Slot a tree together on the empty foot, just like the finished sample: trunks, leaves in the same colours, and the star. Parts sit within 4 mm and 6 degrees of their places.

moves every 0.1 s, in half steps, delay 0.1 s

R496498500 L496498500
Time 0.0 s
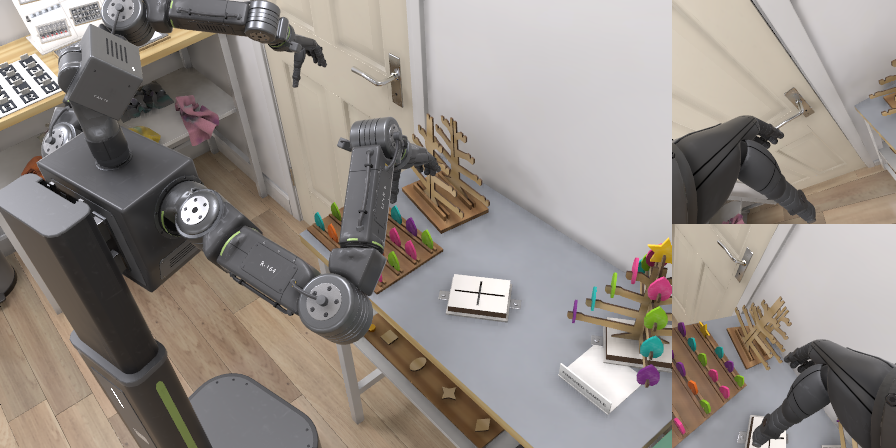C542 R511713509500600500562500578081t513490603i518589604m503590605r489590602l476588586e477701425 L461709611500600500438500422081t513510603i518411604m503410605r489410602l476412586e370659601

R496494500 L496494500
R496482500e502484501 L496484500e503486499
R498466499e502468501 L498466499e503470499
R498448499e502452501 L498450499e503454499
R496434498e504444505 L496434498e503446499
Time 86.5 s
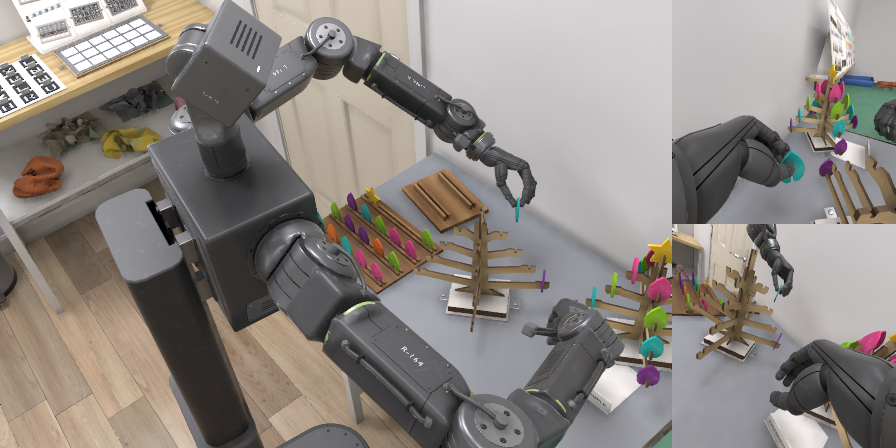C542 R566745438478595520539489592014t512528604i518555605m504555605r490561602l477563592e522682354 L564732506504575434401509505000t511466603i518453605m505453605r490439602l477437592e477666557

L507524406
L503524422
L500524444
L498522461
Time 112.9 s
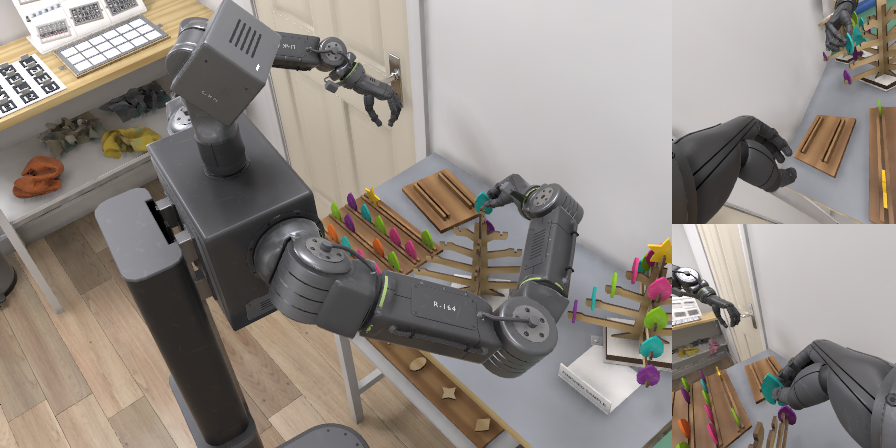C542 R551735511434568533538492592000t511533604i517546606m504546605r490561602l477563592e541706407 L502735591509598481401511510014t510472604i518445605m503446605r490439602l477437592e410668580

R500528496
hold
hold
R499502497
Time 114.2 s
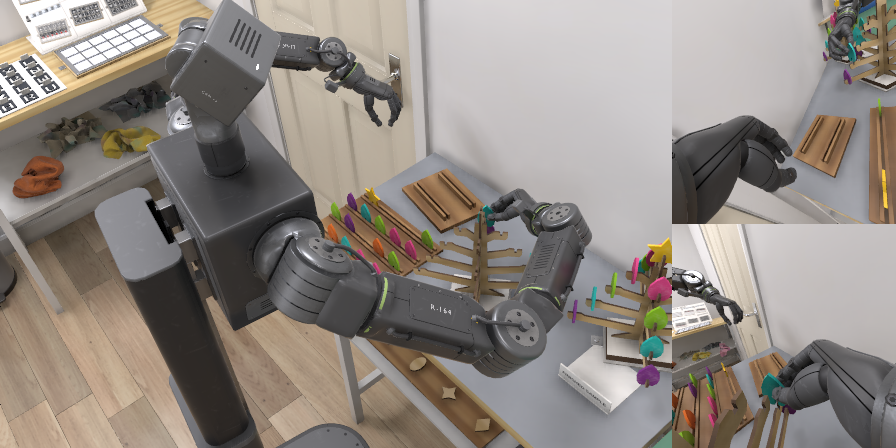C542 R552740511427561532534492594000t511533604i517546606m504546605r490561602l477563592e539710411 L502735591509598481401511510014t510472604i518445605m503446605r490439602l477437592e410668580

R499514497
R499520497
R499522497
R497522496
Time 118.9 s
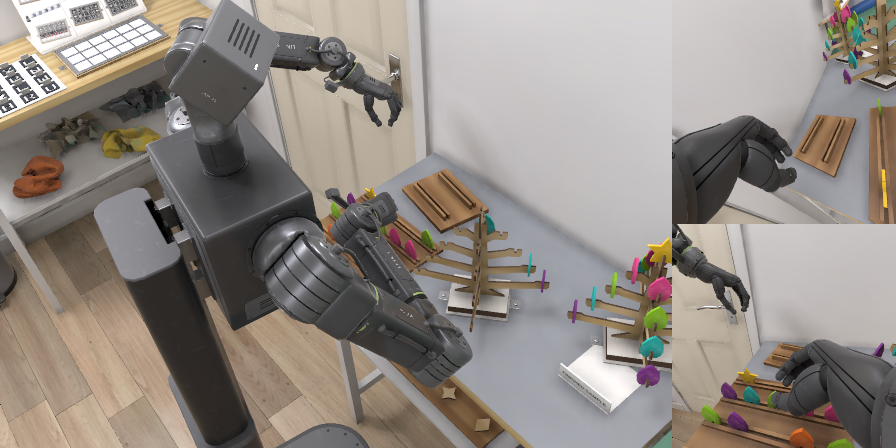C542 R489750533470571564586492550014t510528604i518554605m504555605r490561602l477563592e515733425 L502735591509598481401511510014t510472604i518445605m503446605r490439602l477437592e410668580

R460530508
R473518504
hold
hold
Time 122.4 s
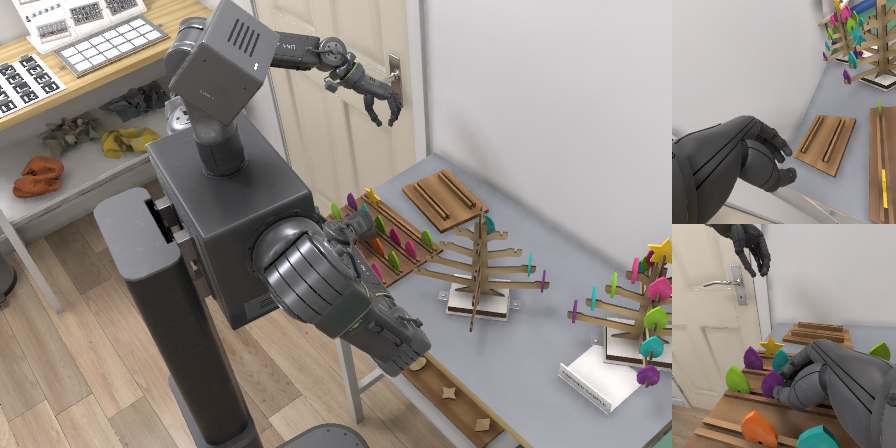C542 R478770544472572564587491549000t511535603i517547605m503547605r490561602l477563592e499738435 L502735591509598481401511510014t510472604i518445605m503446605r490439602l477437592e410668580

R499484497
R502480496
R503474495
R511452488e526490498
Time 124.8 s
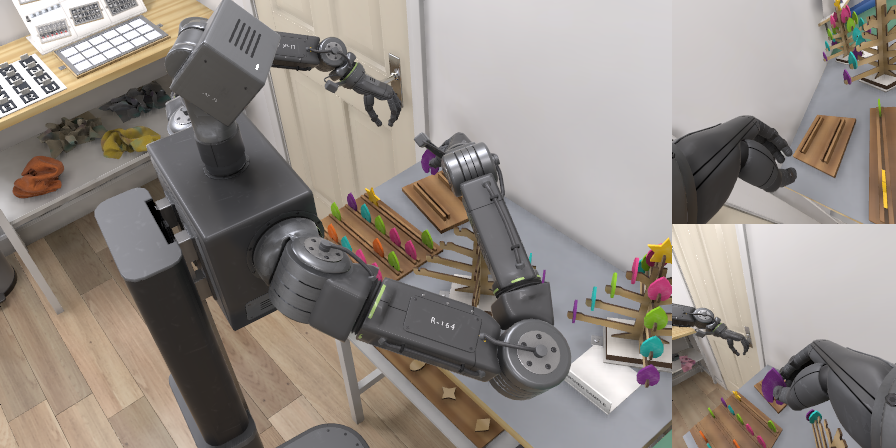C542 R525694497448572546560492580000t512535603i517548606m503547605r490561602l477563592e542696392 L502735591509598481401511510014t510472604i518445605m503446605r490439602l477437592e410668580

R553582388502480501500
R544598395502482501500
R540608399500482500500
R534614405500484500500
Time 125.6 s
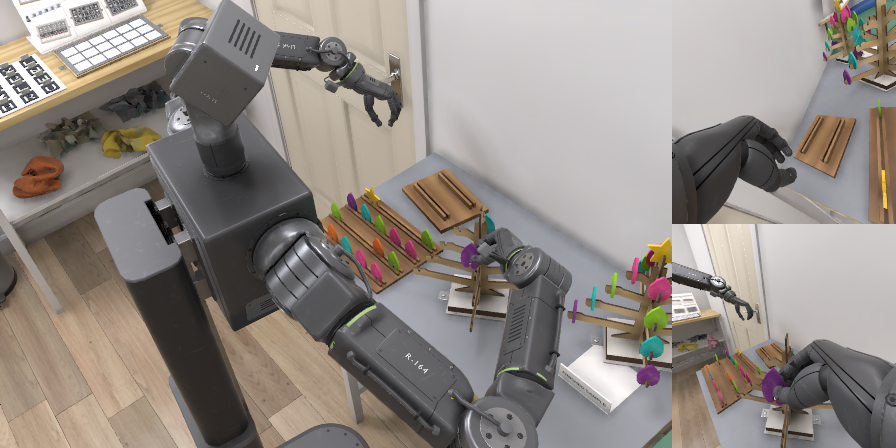C542 R538726466439571536543491590000t512535603i517548606m503547605r490561602l477563592e525694361 L502735590509598481401511510014t510472604i518445605m503446605r490439602l477437592e410668580

R502612454500490500500
R495598470
R491584482498496499500
R489566490
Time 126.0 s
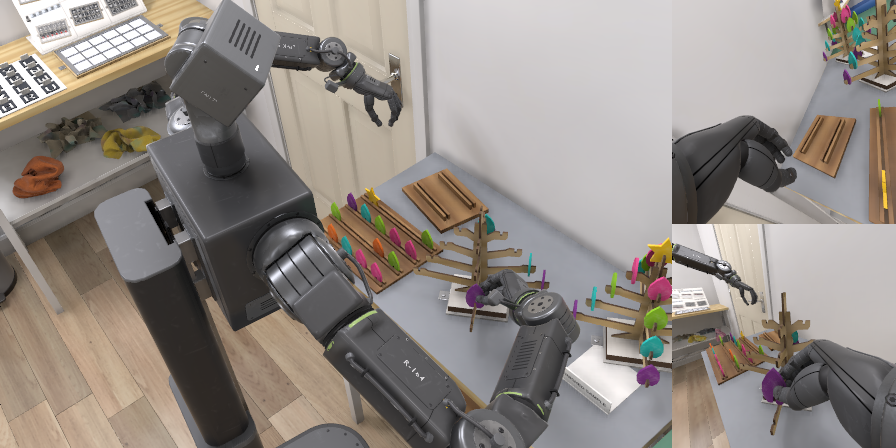C542 R539743459437570533539491592000t512535603i517548606m503547605r490561602l477563592e521699360 L502735590509598481401511510014t510472604i518445605m503446605r490439602l477437592e410668580

R490550497e498518508
R492530498
hold
hold
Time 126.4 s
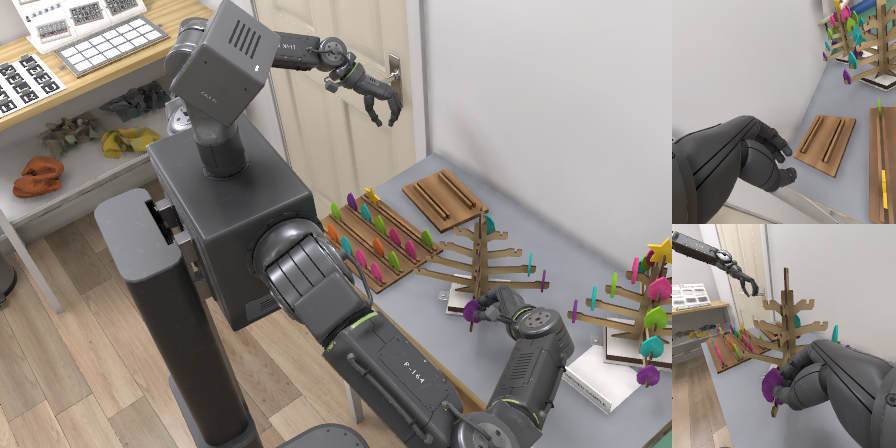C542 R537751458437571532538492592000t512535603i517548606m503547605r490561602l477563592e520703361 L502735590509598481401511510014t510472604i518445605m503446605r490439602l477437592e410668580

R498500499
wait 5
R497498501
hold
hold
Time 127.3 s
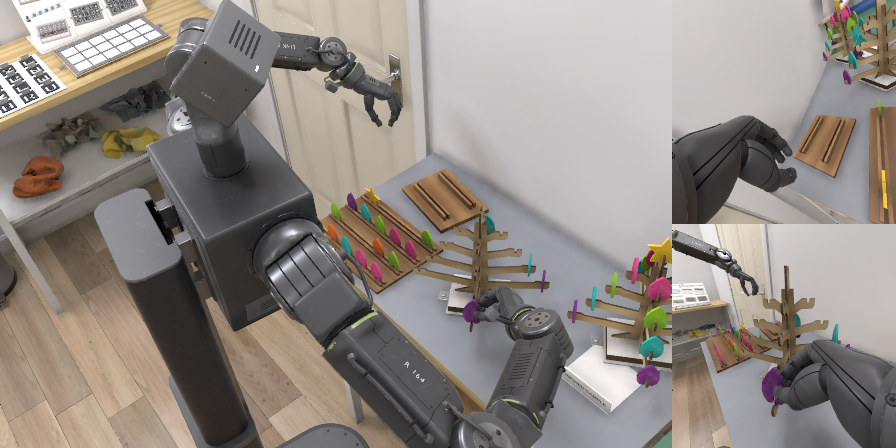C542 R537751459437571532538492592000t512535603i517548606m503547605r490561602l477563592e521703361 L502735590509598481401511510014t510472604i518445605m503446605r490439602l477437592e410668580

hold
hold
R497502496514492496500
R497502494527486492500
R497502494526488493500
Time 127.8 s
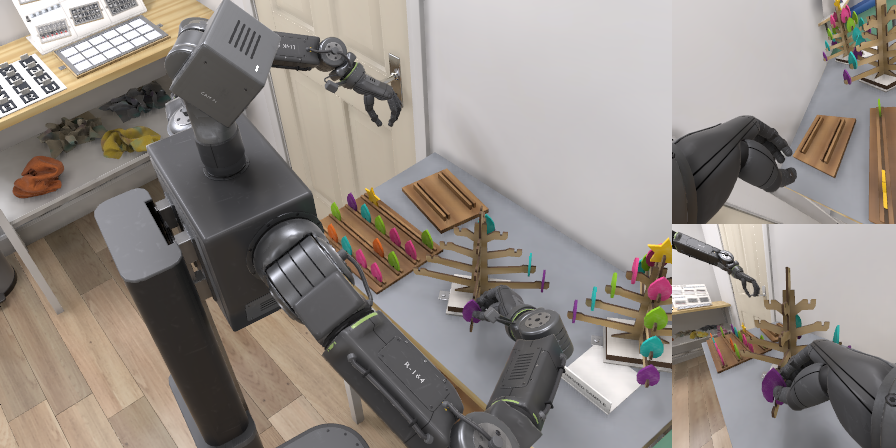C542 R537752459437571533536489593000t512535603i517548606m503547605r490561602l477563592e521703362 L502735590509598481401511510014t510472604i518445605m503446605r490439602l477437592e410668580

hold
R496506498
R498510499
R498516499
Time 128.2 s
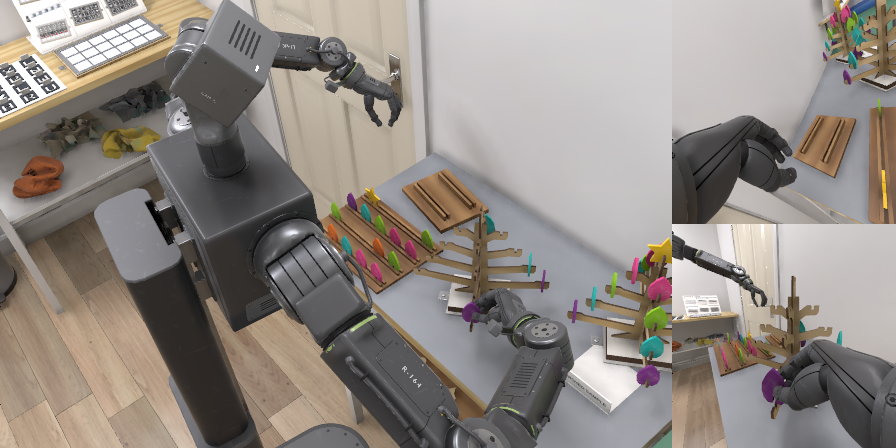C542 R537752458437569537532479593000t512535603i517548606m503547605r490561602l477563592e519706362 L502735590509598481401511510014t510472604i518445605m503446605r490439602l477437592e410668580

R498520499
R498522499
R499522497
R499518497
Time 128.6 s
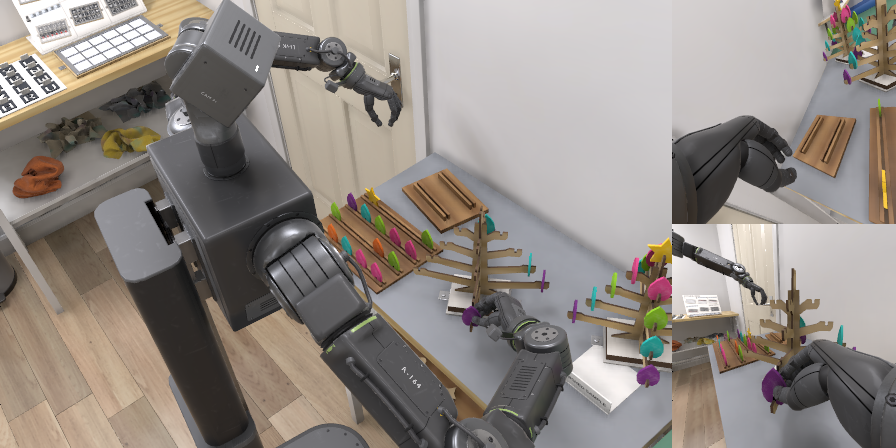C542 R537755458437569537532479593000t512535603i517548606m503547605r490561602l477563592e518708363 L502735590509598481401511510014t510472604i518445605m503446605r490439602l477437592e410668580

R498514499
hold
R498504499
hold
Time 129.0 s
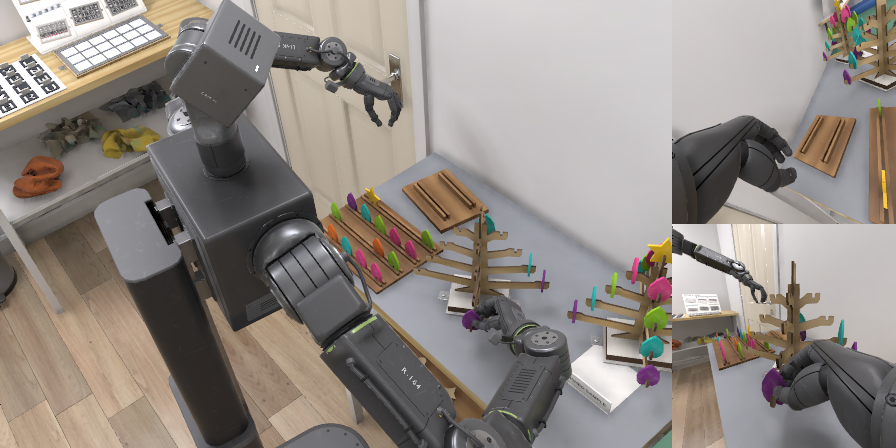C542 R537758458437569537532479593000t512535603i517548606m503547605r490561602l477563592e518710364 L502735590509598481401511510014t510472604i518445605m503446605r490439602l477437592e410668580

hold
hold
Rt498486501i500506500m500507499
Rt498483501i499506500
Rt498483501i499506500
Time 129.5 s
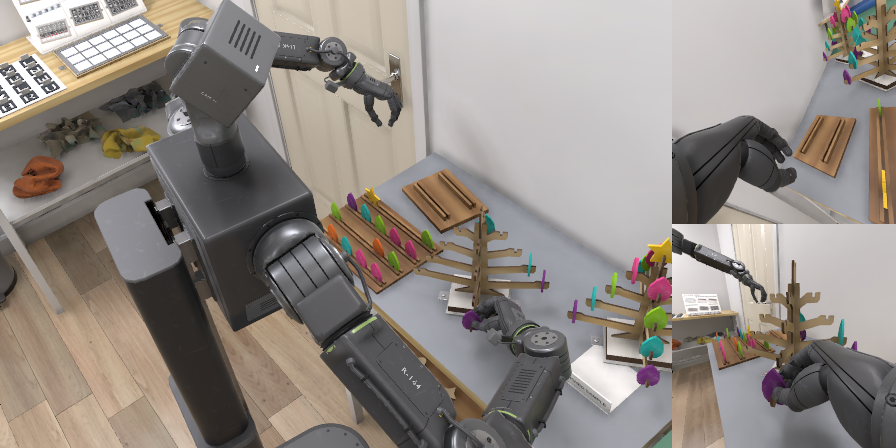C542 R537758458437569537532479593006t511530604i517550605m503549604r490561602l477563592e518710364 L502735590509598481401511510014t510472604i518445605m503446605r490439602l477437592e410668580

Rt499493500i500504500m500506501
Rt500504500i501502500m500502501
Rt501508500i501500500
Rt501508500
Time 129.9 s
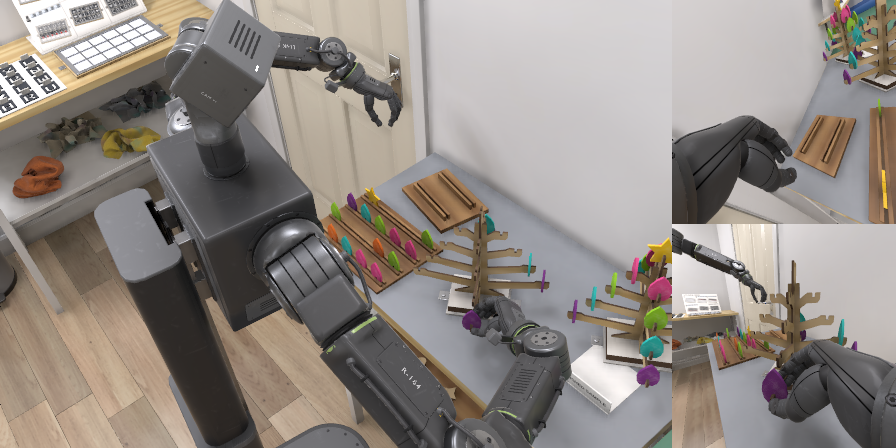C542 R537758458437569537532479593021t510521604i517555605m503555605r490561602l477563592e518710364 L502735590509598481401511510014t510472604i518445605m503446605r490439602l477437592e410668580

hold
hold
hold
R511486492
R523468487
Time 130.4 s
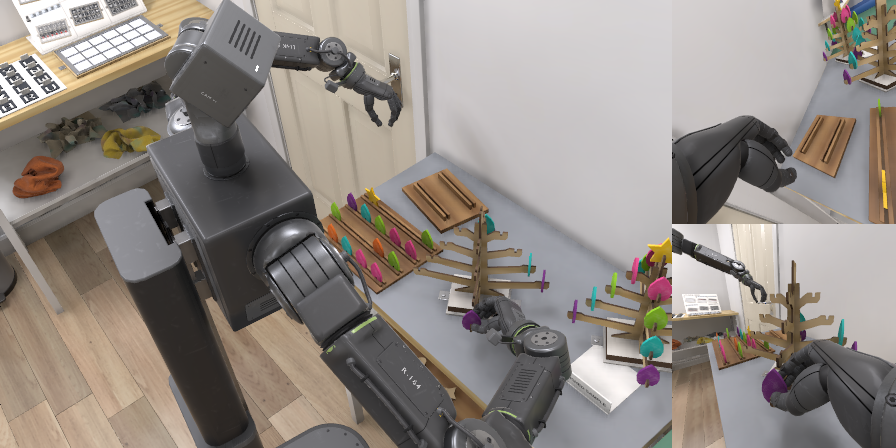C542 R537758458437569537532479593014t511527604i517554605m503555605r490561602l477563592e518710364 L502735590509598481401511510014t510472604i518445605m503446605r490439602l477437592e410668580

R536442487
R542420493500504500500
R543398509500508500500
R538382527499512502500
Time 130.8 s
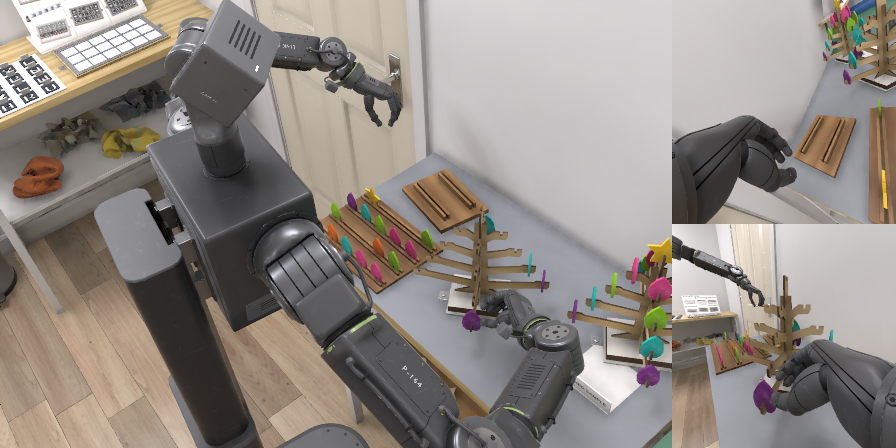C542 R542751457438569537532479592014t511527604i517554605m503555605r490561602l477563592e519707363 L502735590509598481401511510014t510472604i518445605m503446605r490439602l477437592e410668580

R525372547497516501500e534454504
R514372564497518501500
R501374575497520501500
R494380585499522502500
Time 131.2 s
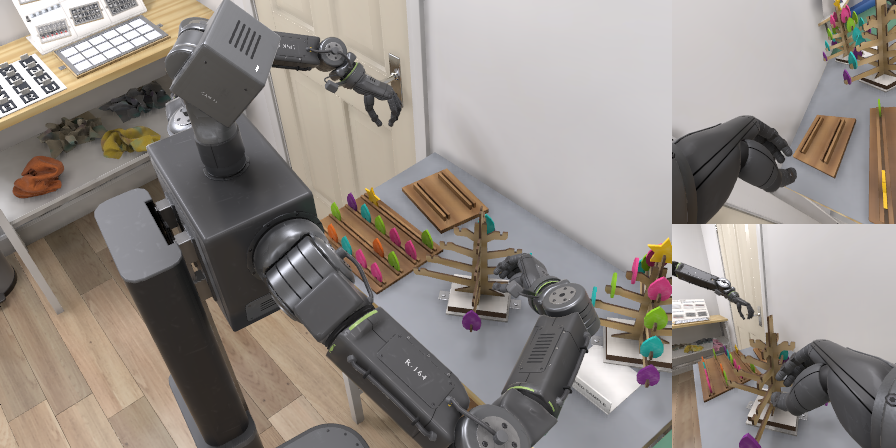C542 R547732463440569540539481590014t511527604i517554605m503555605r490561602l477563592e524700363 L502735590508598481401511510014t510472604i518445605m503446605r490439602l477437592e410668580

R485384592499524502500
R478390597499524502500
R466398602498524504500
R453412606498526504500
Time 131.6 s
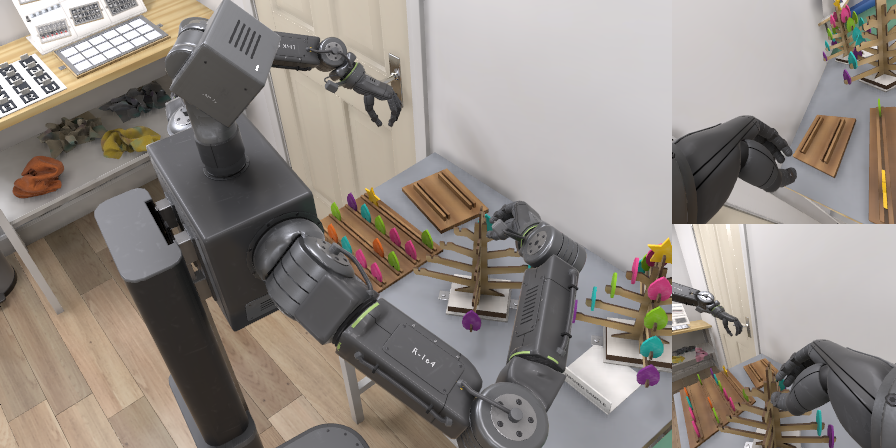C542 R545711480446570547551483584014t511527604i517554605m503555605r490561602l477563592e533695371 L502735590508598481401511510014t510472604i518445605m503446605r490439602l477437592e410668580

R434438608498526504500
R415466605499528502500
R399504592499528502500
R390538575499528502500
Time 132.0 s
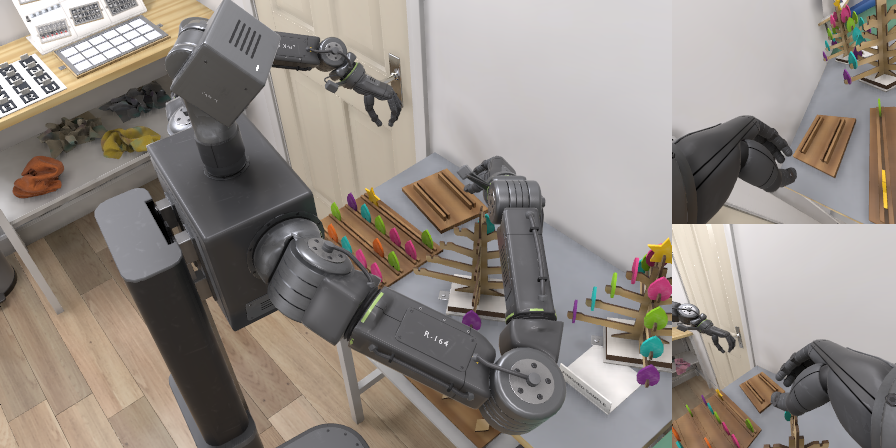C542 R537702495450570551561486578014t511527604i517554605m503555605r490561602l477563592e539696382 L502735591508598481401511510014t510472604i518445605m503446605r490439602l477437592e410668580

R387566556499526502500
R391582540499526502500
R396596526499526502500
R398602518499526502500
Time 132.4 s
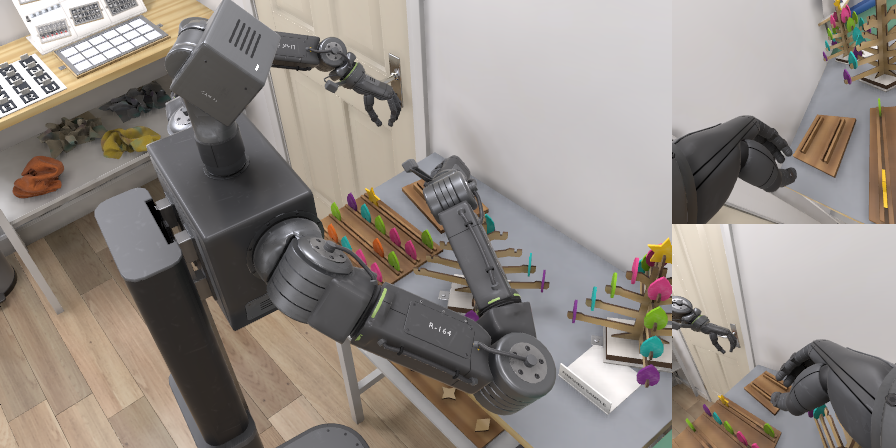C542 R520711506457570557571488569014t511528604i517554605m503555605r490561602l477563592e537708394 L502735591509598481401511510014t510472604i518445605m503446605r490439602l477437592e410668580

R398606514499524502500
R399608512499522502500e404598531
R400608513497520501500e400590526
R404606515497520501500e399578524
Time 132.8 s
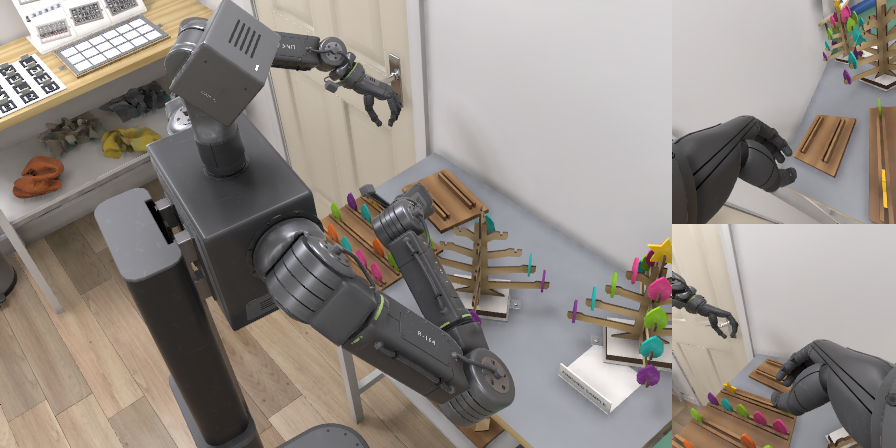C542 R504728509464570561580489559014t511528604i517554605m503555605r490561602l477563592e525726401 L502735591509598481401511510014t510472604i518445605m503446605r490439602l477437592e410668580

R409598518497518501500
R416588517497514501500
R428576516
R439564517500506500500
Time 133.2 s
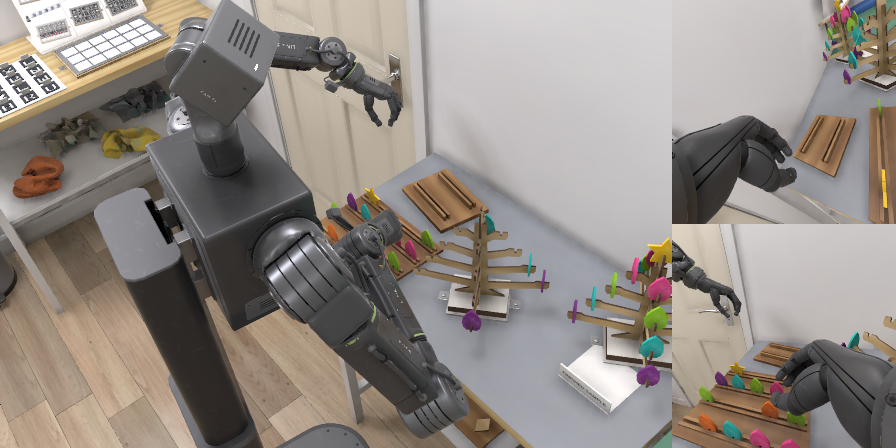C542 R490744513470571564586491551014t511528604i517554605m503555605r490561602l477563592e509737404 L502735591509598481401511510014t510472604i518445605m503446605r490439602l477437592e410668580

R453550516
R465536515
R477522508
hold
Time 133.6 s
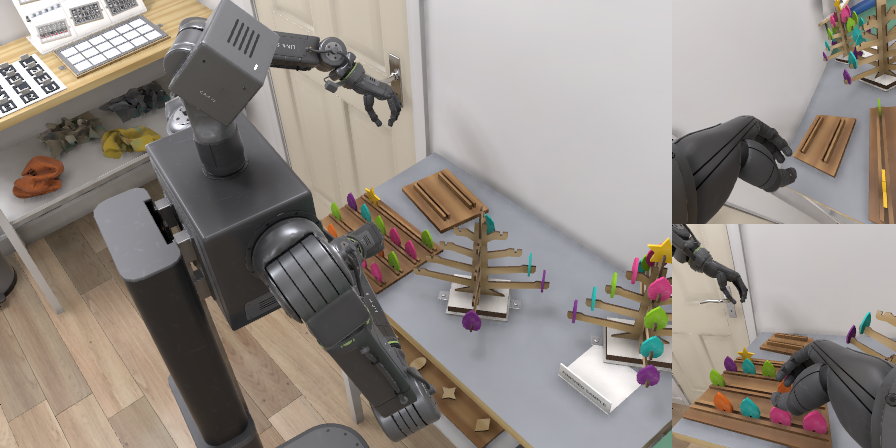C542 R482753516472571564587491548014t511528604i517554605m503555605r490561602l477563592e499742406 L502735591509598481401511510014t510472604i518445605m503446605r490439602l477437592e410668580

R496502500
hold
hold
R495512509e502500513
R489526521
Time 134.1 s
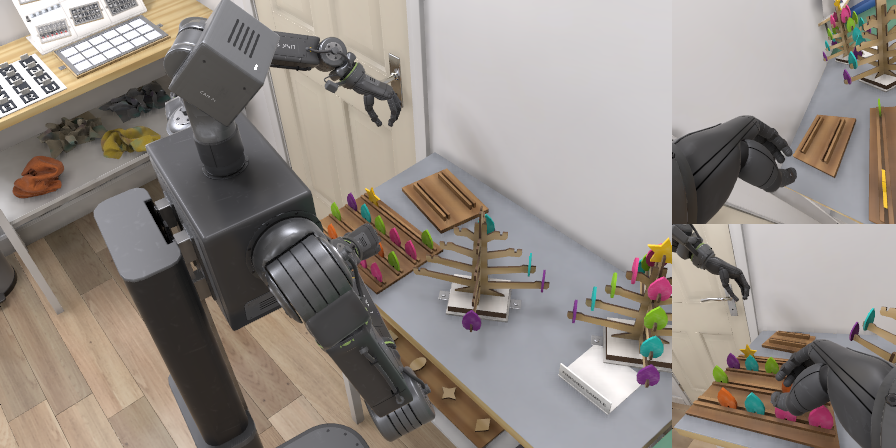C542 R480755517472571564587491548014t511528604i517554605m503555605r490561602l477563592e498742407 L502735591509598481401511510014t510472604i518445605m503446605r490439602l477437592e411668580

R482542534499500502500
R479552539
R480556537
R483554532
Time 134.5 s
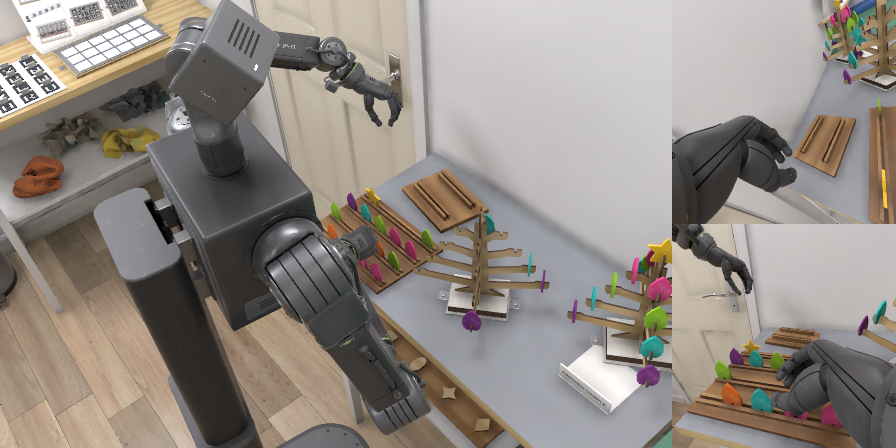C542 R478760521471571564587492548014t511528604i517554605m503555605r490561602l477563592e496743411 L502735591509598481401511510014t510472604i518445605m503446605r490439602l477437592e410668580

R489546521
R491534513
R495522504
hold
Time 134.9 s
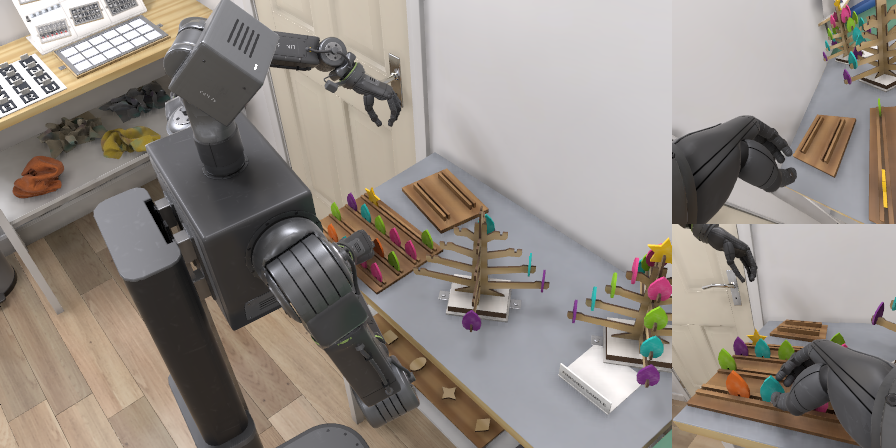C542 R476768526471571564587492548014t511528604i517554605m503555605r490561602l477563592e492744414 L502735591509598481401511510014t510472604i518445605m503446605r490439602l477437592e410668580

hold
hold
hold
Rt501507500i500494500m500493501
hold
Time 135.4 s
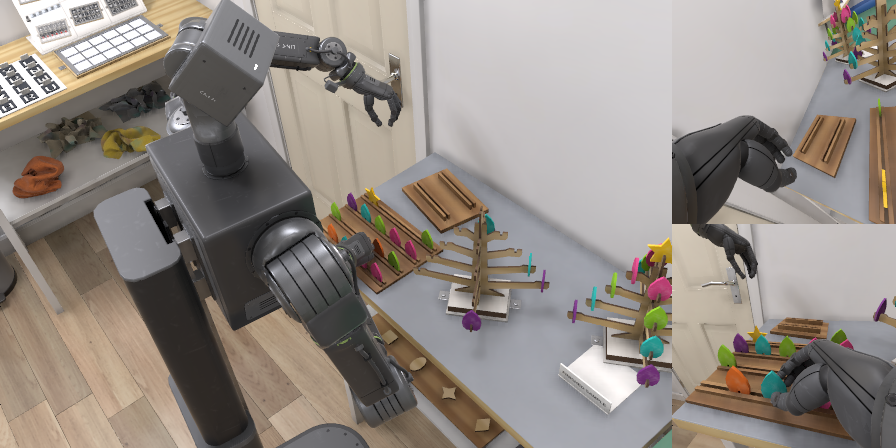C542 R476770526471571564587492548014t511528604i517554605m503555605r490561602l477563592e492744415 L502735591509598481401511510014t510472604i518445605m503446605r490439602l477437592e411668580

Ri500494500m501493500
hold
Rt500502499i500498500
Rt500504498m500497499
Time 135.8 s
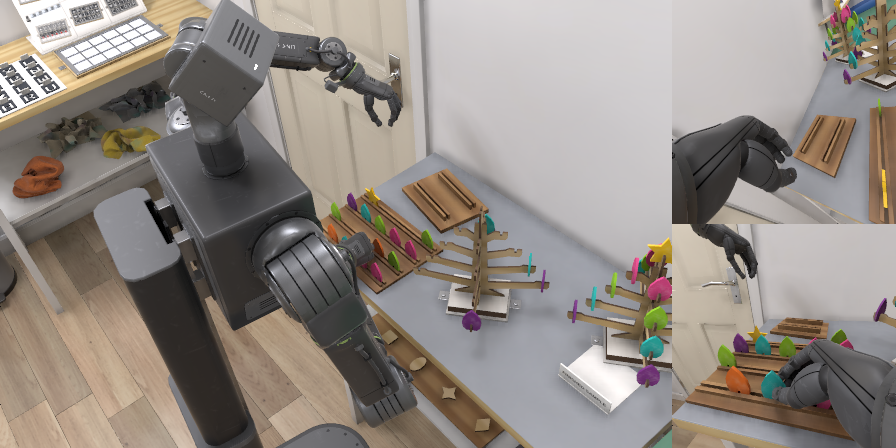C542 R476770526471571564587492548002t512533605i517548606m504548606r490561602l477563592e492744415 L502735591509598481401511510014t510472604i518445605m503446605r490439602l477437592e411668580

Rt500505498i501497499m500496499
Rt501506497i501496498m499495498
Rt501508497i501495498
Rt501510496i500496498
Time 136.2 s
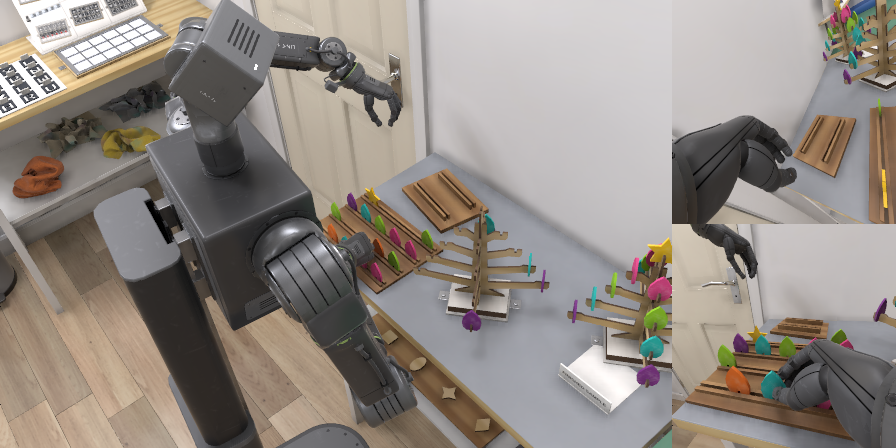C542 R476770526471571564587492548000t512534604i519547605m503547605r490561602l477563592e492744415 L502735591509598481401511510014t510472604i518445605m503446605r490439602l477437592e410668580

Rt502512496i499496499
hold
hold
hold
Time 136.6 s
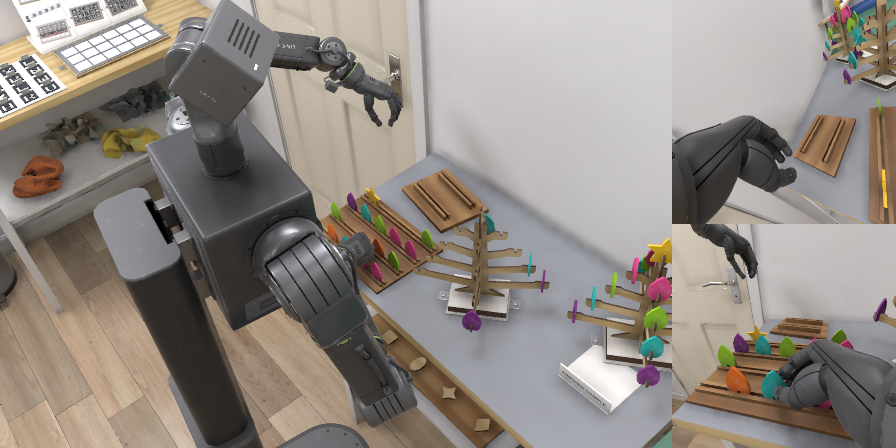C542 R476770526471571564587492548000t512535603i518547606m502547606r490561602l477563592e492744415 L502735591509598481401511510014t510472604i518445605m503446605r490439602l477437592e410668580

R499496497e509498505
R499492497
R499486497
R499482497
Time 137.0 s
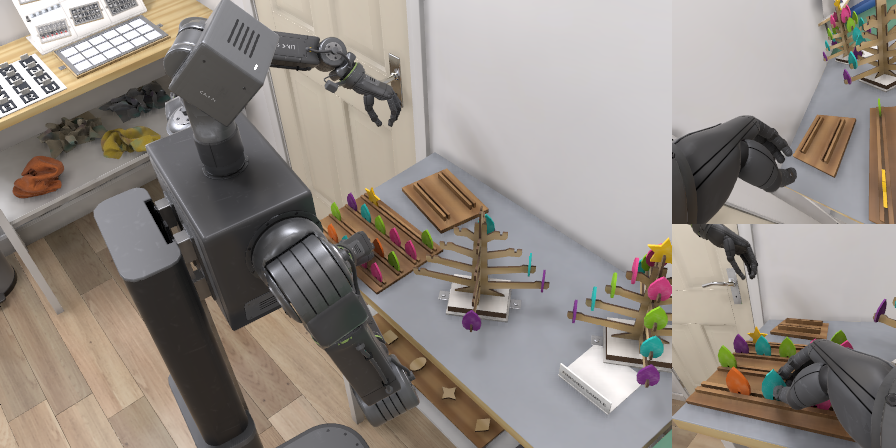C542 R476769526471571564587492548000t512535603i518548606m502547606r490561602l477563592e492744415 L502735591509598481401511510014t510472604i518445605m503446605r490439602l477437592e410668580

R499480497
R502472496
R507450495500498500500
R514424491500496500500e531490505
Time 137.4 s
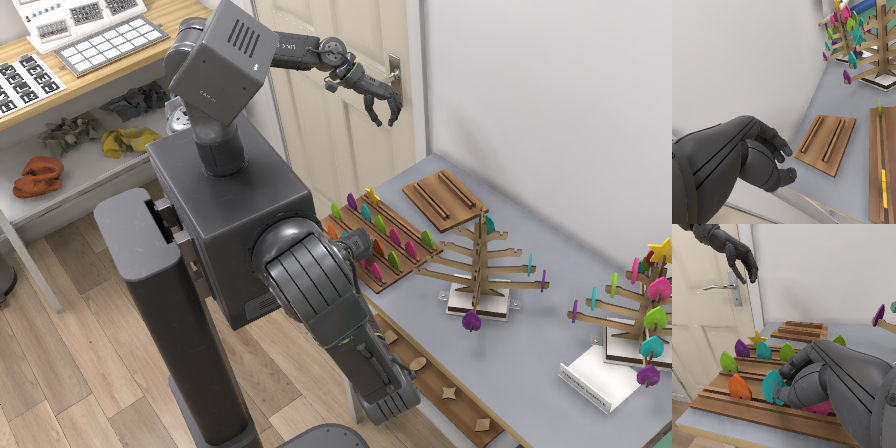C542 R476766526471571564587492548000t512535603i518548606m502547606r490561602l477563592e493744415 L502735591509598481401511510014t510472604i518445605m503446605r490439602l477437592e410668580

R525396486502492501500e551482507
R537376481502490501500e568476509
R550366474500486500500e581468509
R558362472501482498500e590458509
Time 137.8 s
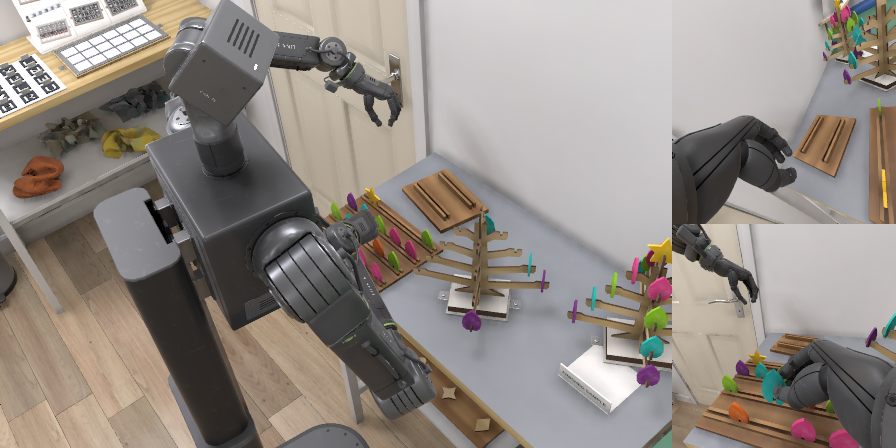C542 R480750524469571563585492551000t512535603i518548606m502547606r490561602l477563592e500742416 L502735591509598481401511510014t510472604i518445605m503446605r490439602l477437592e411668580

R564364468501480498500e596448506
R568366466501478498500e601438501
R572368461500478500500e602430495
R577370462500478500500e606416488
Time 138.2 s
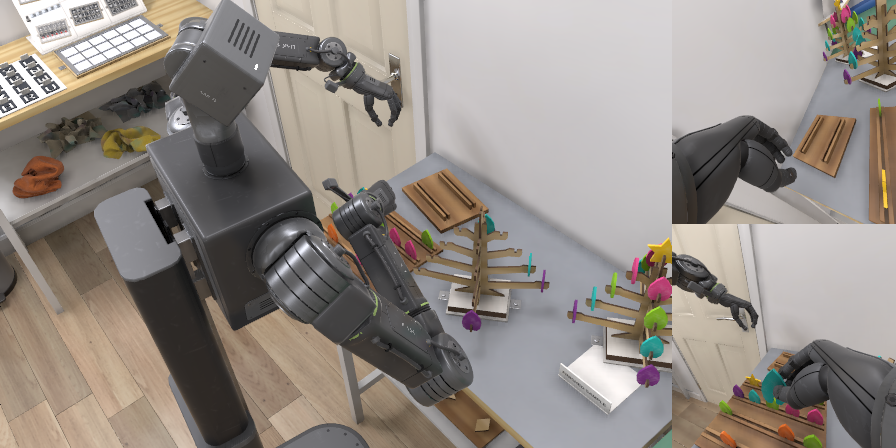C542 R492726519462571559579492561000t512535603i518548606m502547606r490561602l477563592e518732417 L502735591509598481401511510014t510472604i518445605m503446605r490439602l477437592e410668580

R582374457500476500500e616392473
R585378455500476500500e609382456
R590386446500476500500e593384436
R593394436500476500500
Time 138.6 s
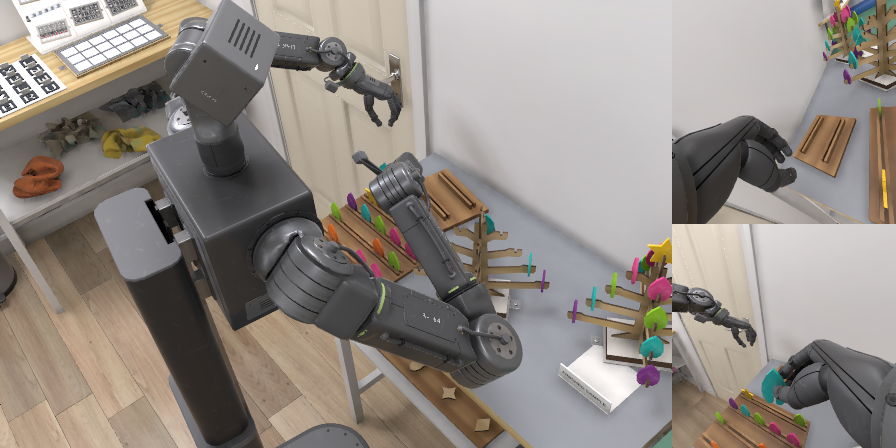C542 R503709513455572554571492570000t512535603i518548606m502547606r490561602l477563592e531720413 L502735591509598481401511510014t510472604i518445605m503446605r490439602l477437592e410668580

R598412423502476501500
R602434409502476501500e518432385
R602468398502476501500e492454374
R596502390502478501500
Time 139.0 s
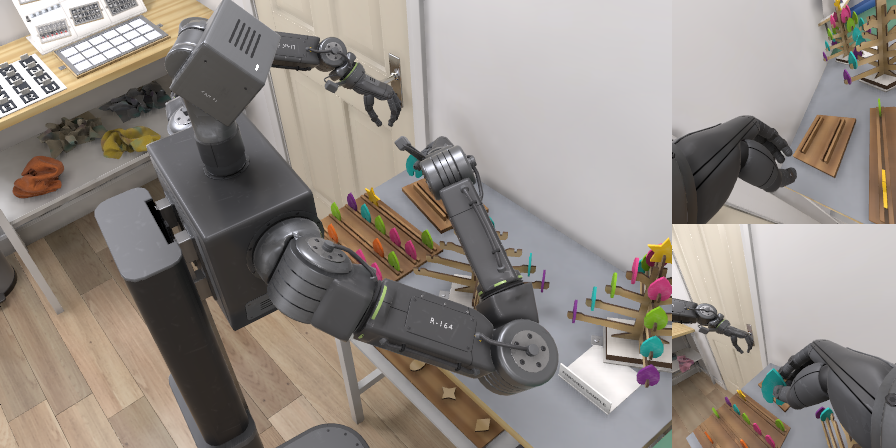C542 R519697501449572547561492579000t512535603i518548606m502547606r490561602l477563592e540705399 L502735591509598481401511510014t510472604i518445605m503446605r490439602l477437592e410668580

R586538389502478501500
R574566390502478501500
R565588394502480501500
R557600401500480500500
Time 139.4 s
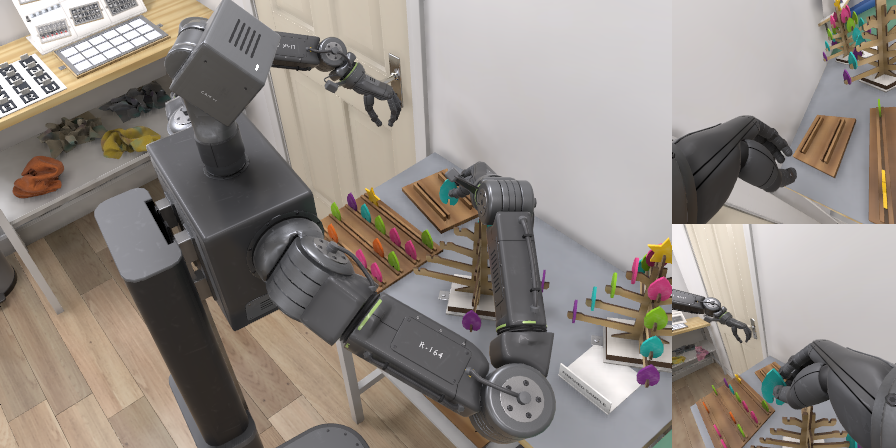C542 R532703484443571541551492586000t512535603i518548606m502547606r490561602l477563592e535701379 L502735590509598481401511510014t510472604i518445605m503446605r490439602l477437592e410668580

R545610411500482500500
R535616421500482500500
R525616436500486500500
R514612453498488499500
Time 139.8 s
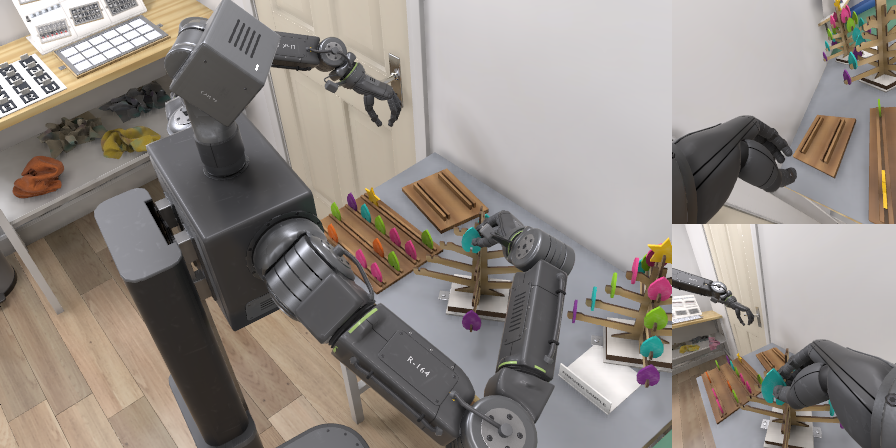C542 R539720470439571535542491590000t512535603i518548606m502547606r490561602l477563592e527701367 L502735590509598481401511510014t510472604i518445605m503446605r490439602l477437592e410668580

R502600470499492497500
R493586483
R490566493
R490550497498498499500
